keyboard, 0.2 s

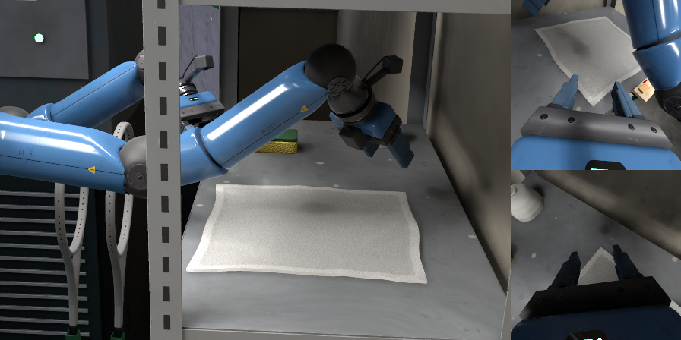R 227 428 1272, 50 72 48, 69 1 -72, 60. L -44 447 1311, 58 49 -64, -74 0 -67, 62. Camera 1885, 1 34 94, 100 -2 0

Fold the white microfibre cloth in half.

R> d9 f9 w8 j1 L> d1 f3 s2
